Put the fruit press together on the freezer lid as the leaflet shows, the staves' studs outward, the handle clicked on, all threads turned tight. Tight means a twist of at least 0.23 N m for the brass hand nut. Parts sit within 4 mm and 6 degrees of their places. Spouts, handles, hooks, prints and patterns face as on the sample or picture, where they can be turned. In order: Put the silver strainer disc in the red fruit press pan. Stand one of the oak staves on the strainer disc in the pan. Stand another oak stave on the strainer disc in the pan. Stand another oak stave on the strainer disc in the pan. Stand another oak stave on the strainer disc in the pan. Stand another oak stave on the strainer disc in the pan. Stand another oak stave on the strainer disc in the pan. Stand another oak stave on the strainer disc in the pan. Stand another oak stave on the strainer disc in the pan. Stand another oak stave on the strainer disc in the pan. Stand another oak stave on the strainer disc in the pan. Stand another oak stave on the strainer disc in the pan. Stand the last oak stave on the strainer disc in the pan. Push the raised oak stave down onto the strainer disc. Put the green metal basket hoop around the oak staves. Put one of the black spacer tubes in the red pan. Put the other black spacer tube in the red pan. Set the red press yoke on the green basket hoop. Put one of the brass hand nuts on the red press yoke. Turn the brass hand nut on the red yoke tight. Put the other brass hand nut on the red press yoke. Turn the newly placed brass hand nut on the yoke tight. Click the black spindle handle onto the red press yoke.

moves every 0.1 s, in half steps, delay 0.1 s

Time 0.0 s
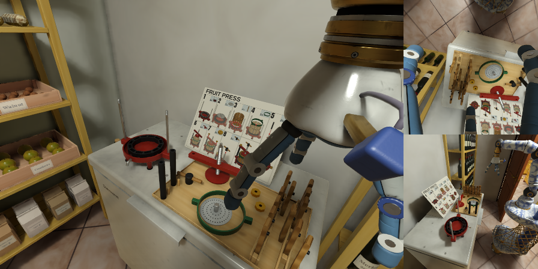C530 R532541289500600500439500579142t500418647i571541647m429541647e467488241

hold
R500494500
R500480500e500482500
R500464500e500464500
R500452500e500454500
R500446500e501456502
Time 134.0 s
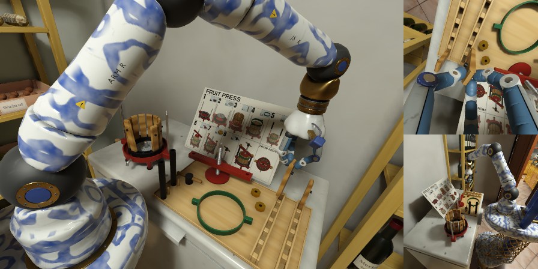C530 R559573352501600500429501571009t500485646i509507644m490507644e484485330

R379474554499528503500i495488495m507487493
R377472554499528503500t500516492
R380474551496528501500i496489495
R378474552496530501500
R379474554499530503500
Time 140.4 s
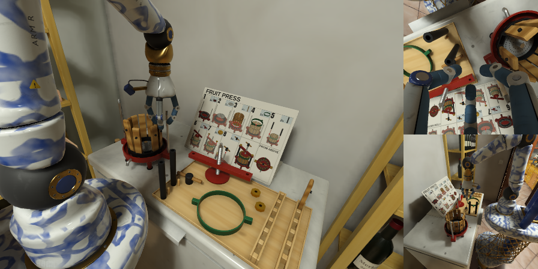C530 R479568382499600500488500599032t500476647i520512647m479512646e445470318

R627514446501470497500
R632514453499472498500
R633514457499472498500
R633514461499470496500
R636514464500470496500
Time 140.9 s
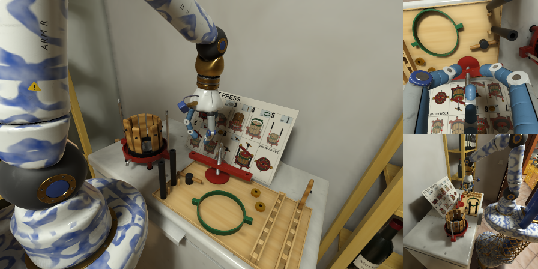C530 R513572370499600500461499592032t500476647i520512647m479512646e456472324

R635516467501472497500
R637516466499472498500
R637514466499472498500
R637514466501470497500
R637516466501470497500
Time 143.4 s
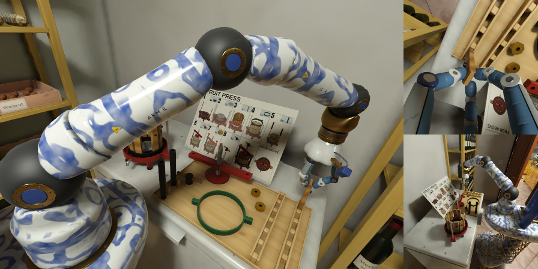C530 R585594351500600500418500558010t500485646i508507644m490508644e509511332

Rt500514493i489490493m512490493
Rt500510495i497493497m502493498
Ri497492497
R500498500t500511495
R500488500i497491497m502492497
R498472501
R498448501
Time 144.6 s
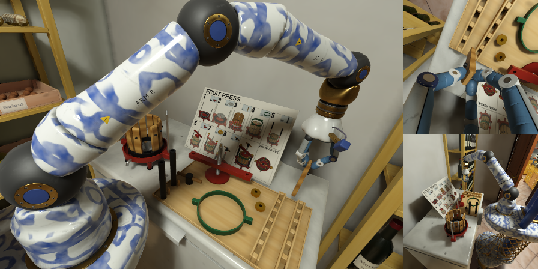C530 R574575356501600500421501562008t500484646i508506644m491506644e495494332

R378466546498516501500i495488495m505489495
R376466546498514501500i494487494m506488494
R376466546498514501500m505489495
R377466548499516503500i495487494
R376466546499516503500
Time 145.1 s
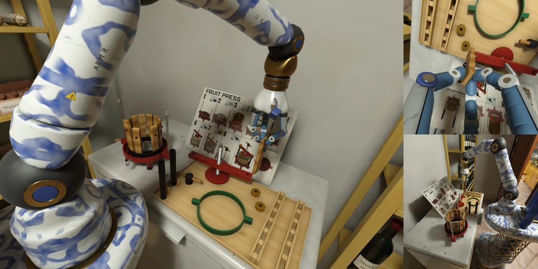C530 R542566368502600499430502572008t500484646i508505644m491506644e470478331

R378466546498516501500
R376466546498516501500t500515493i487492491m512493492
R377464548499516503500
R379466547499516503500
R379466547498514501500
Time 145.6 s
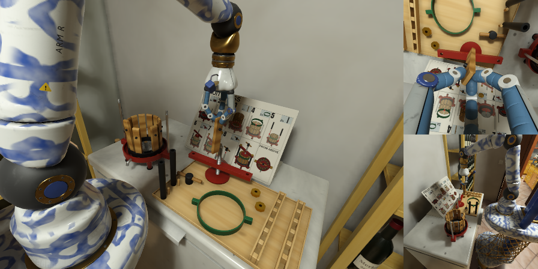C530 R510557381502600498442503581007t500485646i506507644m493507643e453472324

R375466549498514501500
R377464548498516501500
R379466547499516503500
R379466547499516503500
R379466547500516500500
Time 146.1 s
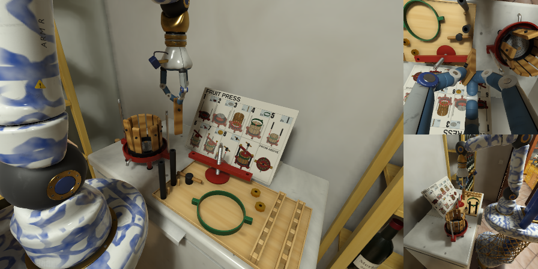C530 R478548393502600497453504588007t500485646i506507644m493507643e445470321

R385470545500514500500
R403490536498512501500i489489491m510490492
R426512530499510503500
R459524517501506502500
R485524506t500513494i491490493m508492494
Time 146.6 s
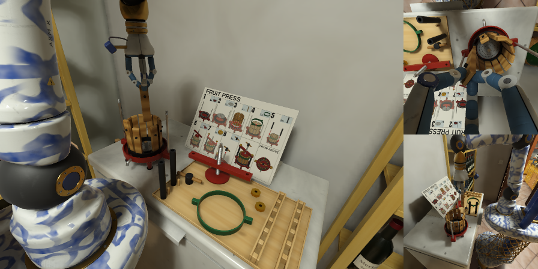C530 R453545403503600495463505593007t500485646i506507644m493507643e443471326

R498516501t500511494i493491494m506493495
Rt500510495i495492495m504494496
hold
hold
R503514501497500499500
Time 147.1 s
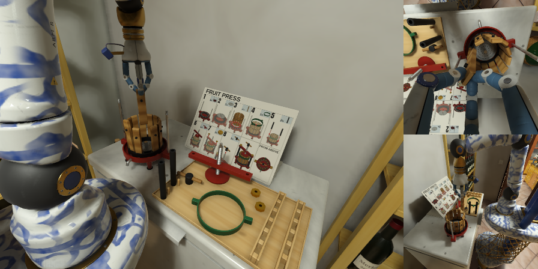C530 R452548403502600496464505593007t500484646i507507644m493507643e443471326

R503532501495498498500
R501558502
R500580500
R500592500t500511495i494492495m505493496
R501594502t500512494i492491494m507492495
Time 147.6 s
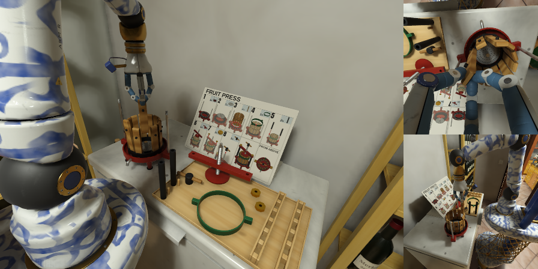C530 R452562404503600493463507593007t500484646i507507644m493507643e445473332

R500576500t500514493i490490493m509491494
R499552498i490489492m509490493
R499532498
R500526500t500512494i492491494m507492495
R500524500t500510495i495492496m504494497
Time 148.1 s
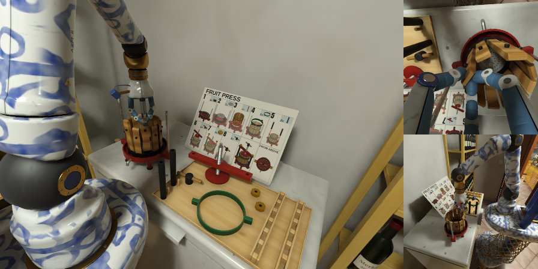C530 R452578404503600494463507593007t500484646i506507644m493506643e446475338

R502524499
R500524500
R500524500
R500514500
hold
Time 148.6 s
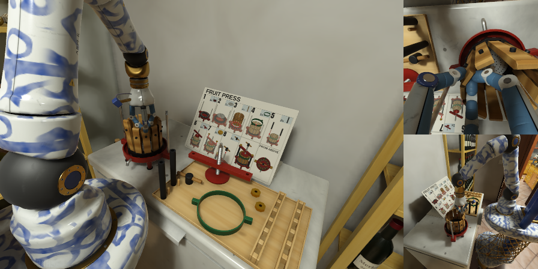C530 R452585404503600494463507593007t500484646i507506644m493506643e447476340

Rt500511495i494492495m505493496
Ri495492496m504493497
Rt500508497i496494497m503495498
Rt500503499i499498499m501498499
R500498500t500499500i501500500m500501500
Ri501501500m499501500
Rt500498500i502501500m498501500
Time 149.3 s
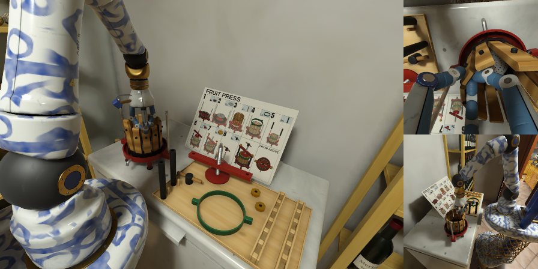C530 R452584404503600494463507593010t500482647i508507644m492508644e447476340

Ri502501500m497501500
Rt500496499i504502500m496502500
hold
Rt500498500i506502501m495502501
Ri506502502m494501502
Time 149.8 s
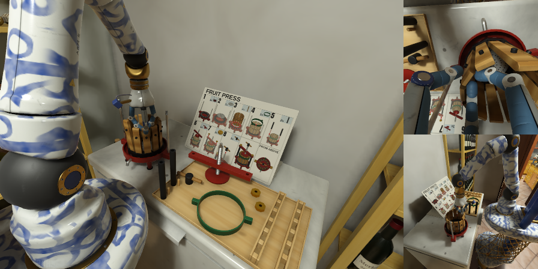C530 R452584404503600494463507593019t500478646i512510644m488510644e447476340

R500498500t500498500i507502502m493502502
R500488500t500498500i506502501m494502502
R500472500i504501501
R497446499500504500500
R492428501499514498500
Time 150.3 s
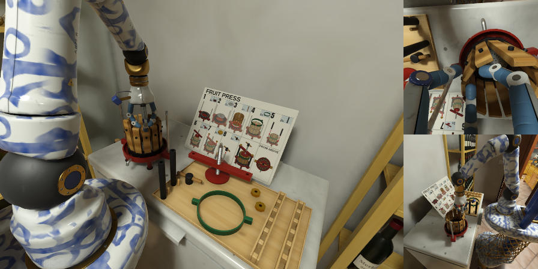C530 R452578404503600494464507593030t500477646i519512646m481512646e446475337

R476434505500542494500i501500500
R459452511503568490500
R450484514504582488500
R445508514506588487500
R449518513507582489500
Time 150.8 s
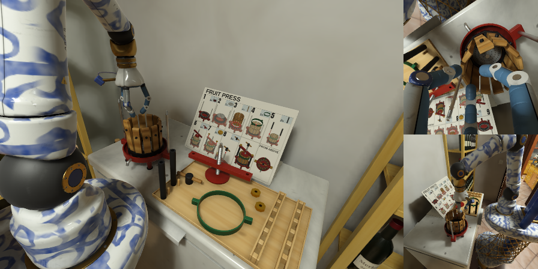C530 R442569406508599493522505597031t500476646i520512646m480512646e442474336

R457518510507574491500
R470514507506554493500
R481508505503532497500
R490502502502516499500
hold
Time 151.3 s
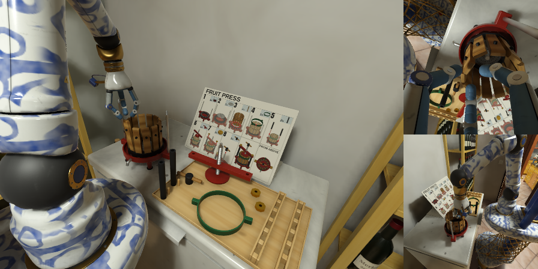C530 R435572408511599493561499579031t500476646i520512646m480512646e439475339

R502500499
hold
hold
hold
hold
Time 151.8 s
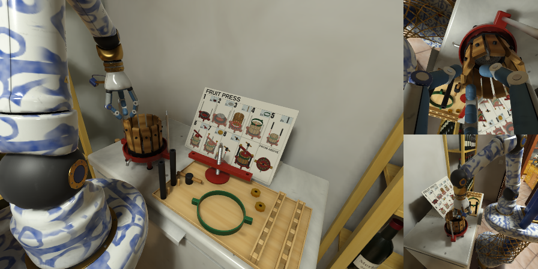C530 R435572408510599493561499579031t500476646i520512646m480512646e439475339

hold
hold
R502512499
R502524499500498500500t500502500i498499500m502499500e493504509
R504530499t500508500i493496500m506496500
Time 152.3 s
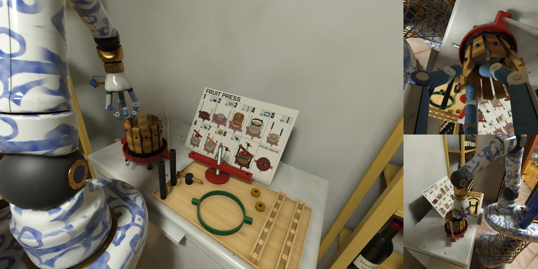C530 R435575408511599493561499579030t500477646i520512646m480512646e438476340

R502526499t500512500i490494500m510494500
R501516497t500503500i498499500m501499500
Rt500505497i492496496m508495496
Rt500510494i487492491m513491491
Rt500515492i483489489m517489489
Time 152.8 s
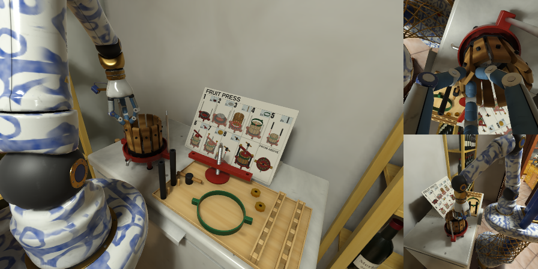C530 R435579408511599493560499580012t500484646i511508645m489507645e438476341

Rt500514493i487490492m514491492
hold
Rt500513494i490491493m511491493
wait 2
R502494499501500502500
R506488498501502504500
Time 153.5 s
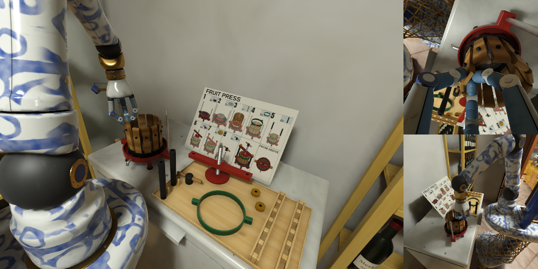C530 R435578408510599494560499580007t500485646i507507643m493507643e438476341

R511486494505502509500
R512488491507502514500
R511492489507502514500
R508494493504502511500
hold
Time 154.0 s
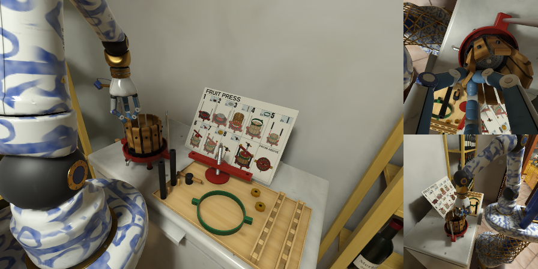C530 R438576406500600498562501579007t500485646i507507643m494507643e441474335

R502498499
hold
hold
R501506502497502503500
R501512502494502507500
R503516501
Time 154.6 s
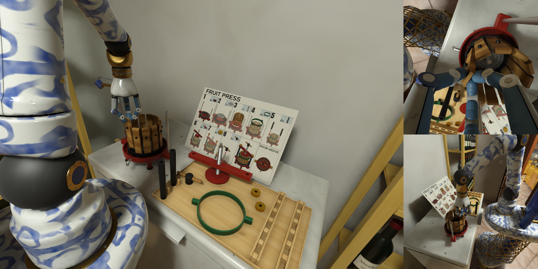C530 R438576406498600497563504578007t500485646i507507643m494507643e441474337

R502518499
R499522498m509491493
R500524500
R500524500
R500520500
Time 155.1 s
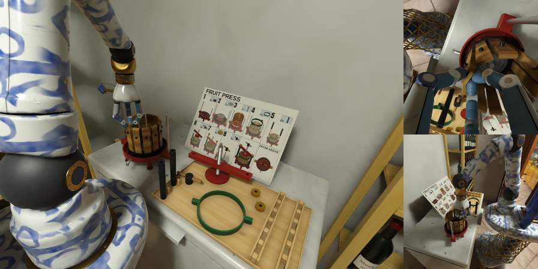C530 R438582406496600496562506578007t500485646i507507643m493507643e442476340

hold
R500504500
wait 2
R500500500t500507497i495495497m504495497
Rt500501500i499500500m501500500
Rt500499500i501500500m499500500
Rt500498500i502501500m499501500
Rt500498500m498501500
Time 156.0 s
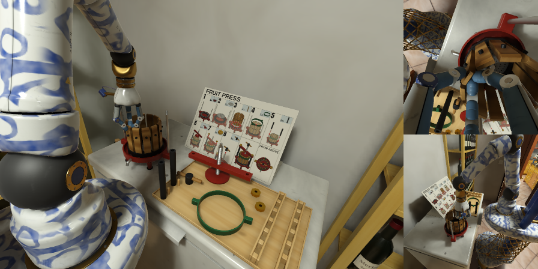C530 R438584406496600496562506578011t500482646i508508643m492508643e442476341

Rt500498500i503501500m497501500
Rt500497499i503501500m497501500
hold
R500496500t500499500i505502502m495502502
R500486500t500499501i506502503m493502503
R501474497t500497501i509503503m491503503
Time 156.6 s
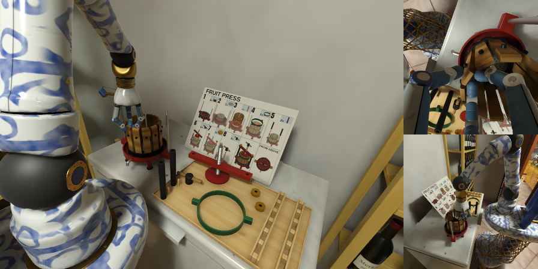C530 R438584406496600496562506578019t500479646i513509644m488510644e442476340

R508452488t500491501i512505502m488505502
R518440474502500499500t500486501i515507501m485507501
R542460440503500497500t500483500i516509500m483509500
R566490409503500497500t500482500i517510500m483510500
R584508398503498497500t500482500i517510500m483510500
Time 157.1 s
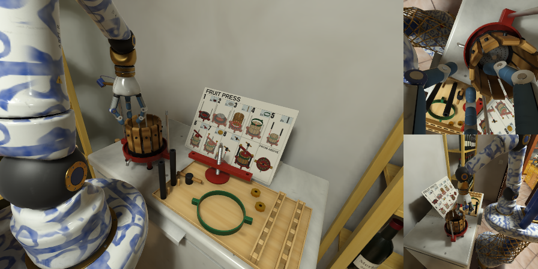C530 R444574397498600498562503578056t500463647i531518647m469518647e442471325

R592514404503498497500t500482500i517510500m483510500
R602516413501498497500t500482500i517510500m483510500
R609514421t500482500i517510500m483510500
R614514428499498498500t500483500i517510500m483509500
R620516432t500482499i516509499m484509499
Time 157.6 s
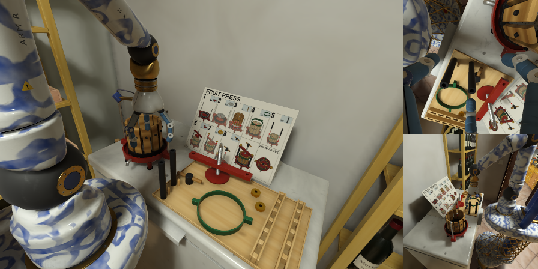C530 R470577374499600501561500579114t500435647i556533647m444533647e442469311

R623516435499498496500t500488500i512507499m488507499
R622516439t500492499
R624516439499498498500t500496500
R624520439
R619536443499498498500t500499500
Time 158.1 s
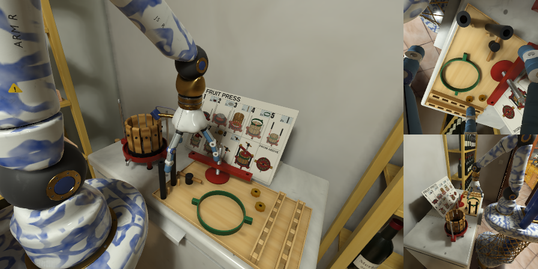C530 R502581357499600501560500580142t500418647i571541646m429541646e451471318

R605558450
R578590464
R547612478
R520610490
R505594496
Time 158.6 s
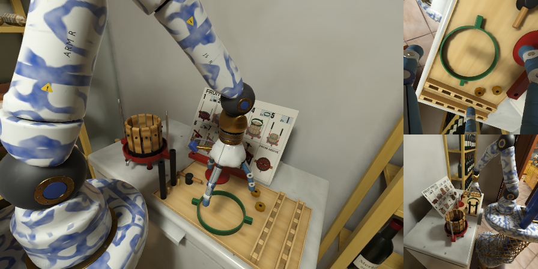C530 R522602347499600500559500581142t500418647i571541646m429541646e471479333

R500566500
R500540500
R500518500
hold
hold
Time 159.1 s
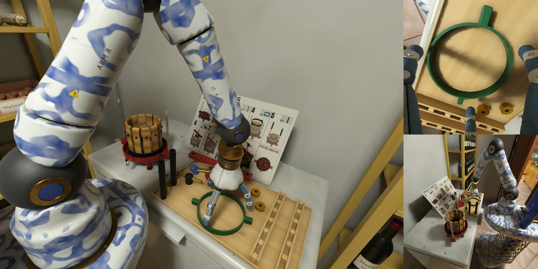C530 R522614347500600500559500581142t500418647i571541646m429541646e478484337

hold
Rt500498499i502501499m499501499
Rt500491495i508504496m492504496
Rt500482488i517509489m483509489
Rt500477483i521512485m479512485
Rt500481485i518511486m482510486
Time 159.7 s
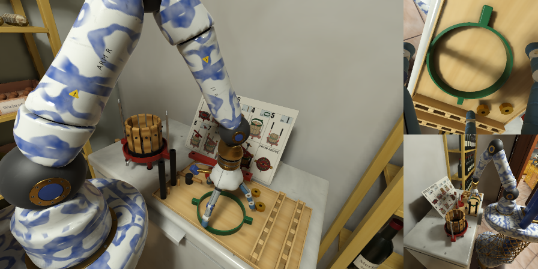C530 R522614347500600500559500581142t500402636i585549638m415549638e478484337

hold
Rt500496496m495503495
hold
hold
R499514498t500506505i494497504m505497504
R499528498t500511509i489494507m511494507
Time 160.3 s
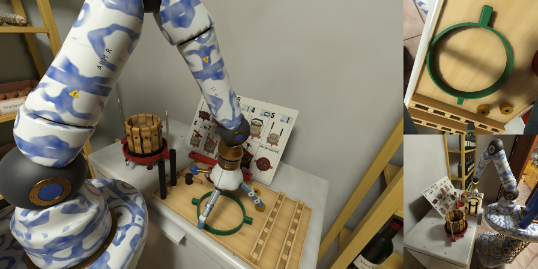C530 R522614347500600500559500581142t500391627i595555629m405555629e478484337

R502534499t500512509i489494507m511494508
R500530500t500512509i491495506m510494508
R500518500499498498500t500511508i491494507m510494508
Rt500509507i490494508m511494508
R500500500500500500500t500510506i490494507m512493507
